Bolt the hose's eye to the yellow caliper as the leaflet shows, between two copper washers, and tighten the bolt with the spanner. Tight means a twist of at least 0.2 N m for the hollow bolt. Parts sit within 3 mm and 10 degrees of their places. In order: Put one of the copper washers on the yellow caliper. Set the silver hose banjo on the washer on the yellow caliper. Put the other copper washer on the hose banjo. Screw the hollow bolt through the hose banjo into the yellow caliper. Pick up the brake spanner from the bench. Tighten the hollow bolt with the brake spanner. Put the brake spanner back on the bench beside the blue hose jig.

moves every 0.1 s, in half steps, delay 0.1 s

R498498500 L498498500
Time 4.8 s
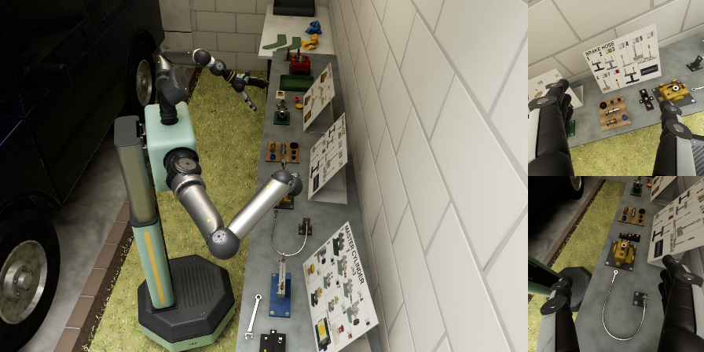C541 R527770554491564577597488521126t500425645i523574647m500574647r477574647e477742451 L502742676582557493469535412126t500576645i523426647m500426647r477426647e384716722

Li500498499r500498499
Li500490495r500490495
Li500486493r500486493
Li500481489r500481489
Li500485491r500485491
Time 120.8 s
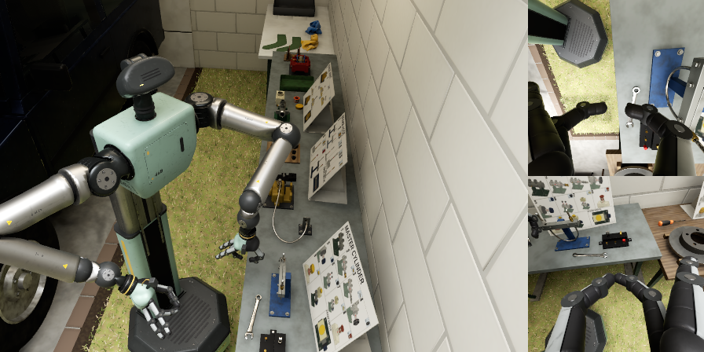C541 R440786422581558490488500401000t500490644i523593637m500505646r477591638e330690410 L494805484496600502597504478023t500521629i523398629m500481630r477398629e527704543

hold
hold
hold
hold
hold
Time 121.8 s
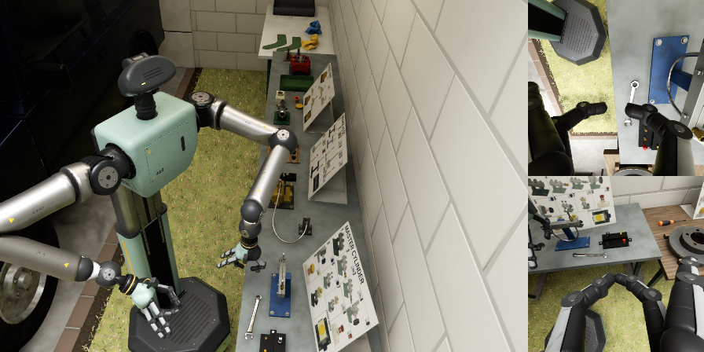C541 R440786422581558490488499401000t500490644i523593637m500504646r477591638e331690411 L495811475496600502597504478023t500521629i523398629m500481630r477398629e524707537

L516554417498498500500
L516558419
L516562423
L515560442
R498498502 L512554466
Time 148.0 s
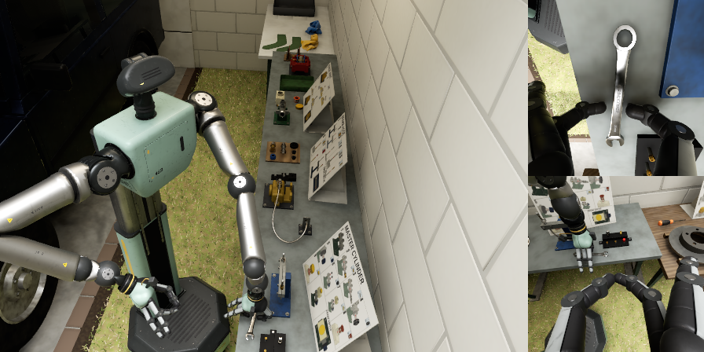C541 R439786422581558490488499401000t500490644i523593637m500504646r477591638e330690411 L501846449496600501598505480025t500522628i523402632m500480631r477399631e488734510

Lr500499499
L499496504
L499492504
L499482504
L499470506
Rm500497498 L495452507
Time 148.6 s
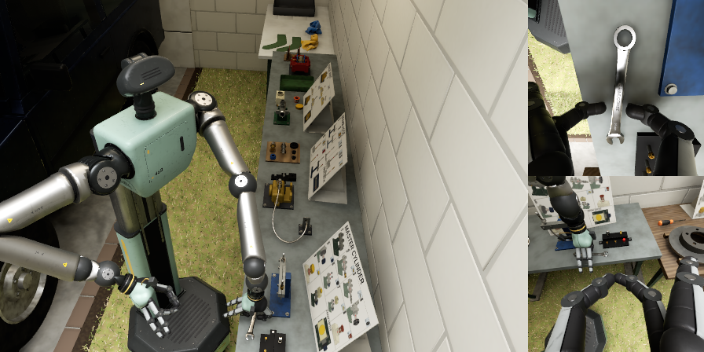C541 R439786422581558490488500401000t500490644i523593637m500504646r477591638e330690411 L501844449496600501598504480025t500522629i523397629m500479630r477399630e490733510

L495432507r500498498
L495412509
L494400513500500500500
L493406525491500495500
L492420535483500492500e578476577
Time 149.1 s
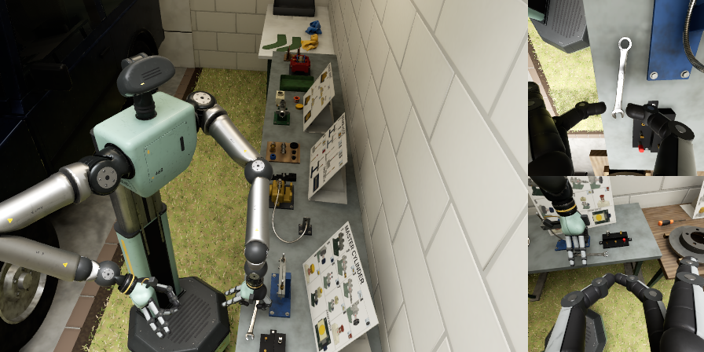C541 R439786422581558490488500401000t500490644i523593637m500505646r477591638e330690411 L500825450496600501598504480025t500522629i523398629m500479630r477399631e504721516

L496430545474500487500e576498593
L497438553468500484500e569504602
L493444559463500482500e562498607
L492444566459500479500e554494610
L491438574455500478500e547492619
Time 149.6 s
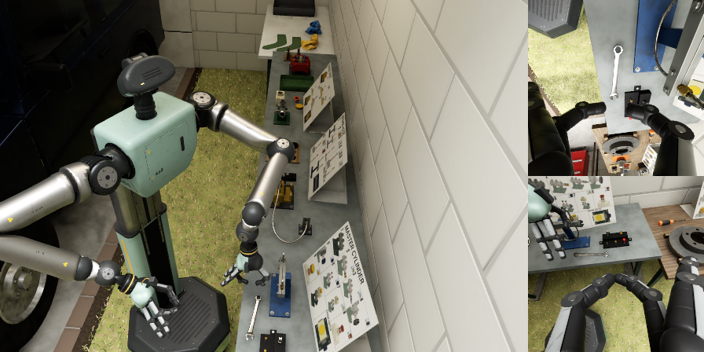C541 R439786422581558490488499401000t500490644i523593637m500505646r477591638e330690411 L499807461510596476597486481025t500522629i523398629m500479630r477399631e524718542

L492438576453500478500
L491440574453502478500
L492450564461502481500
Rm500496499 L496460549470500484500
L498478529
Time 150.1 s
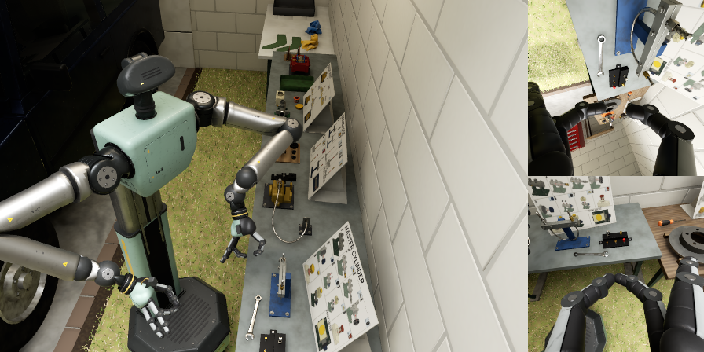C541 R439786422581558490488499401000t500490644i523593637m500505646r477591638e330690411 L498790478528575440591460492025t500522629i523398629m500479630r477399631e532719575

L500494512496500497500
hold
hold
hold
hold
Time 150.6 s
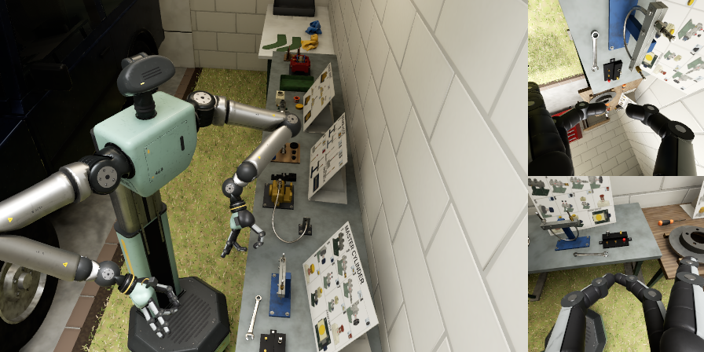C541 R439786422581558490488500401000t500490644i523593637m500504646r477591638e330690411 L498788481531569435590456496025t500522629i523398629m500479630r477399631e532720584

hold
hold
hold
hold
hold
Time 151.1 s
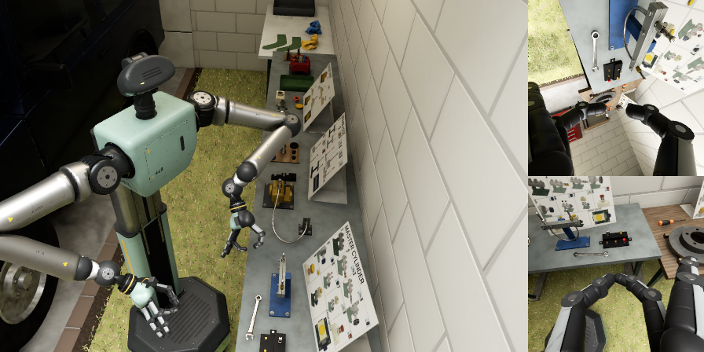C541 R439786422581558490488499401000t500490644i523593637m500504646r477591638e330690411 L498788481531569435590456495025t500522629i523398629m500479630r477399631e532720584

hold
hold
hold
hold
hold
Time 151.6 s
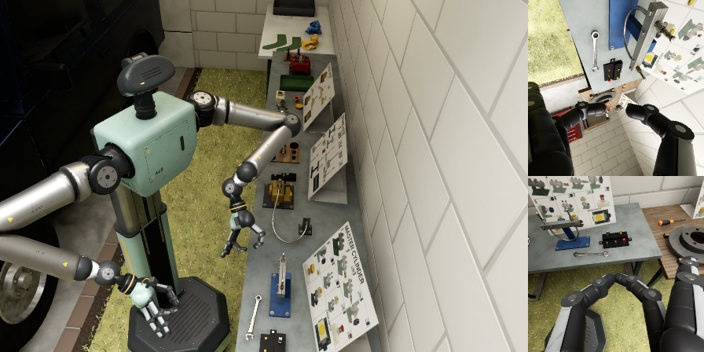C541 R439786422581558490488499401000t500490644i523593637m500504646r477591638e330690411 L498788481531569435590456495025t500522629i523398629m500479630r477399631e532720584

hold
hold
hold
hold
hold
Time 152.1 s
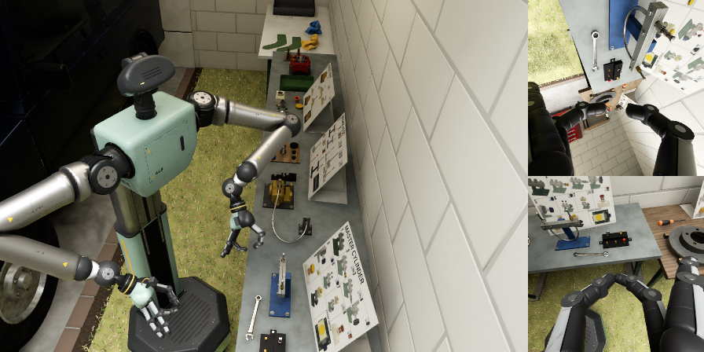C541 R439786422581558490488499401000t500490644i523593637m500504646r477591638e330690411 L498788481531569435590456495025t500522629i523398629m500479630r477399631e532720584

done
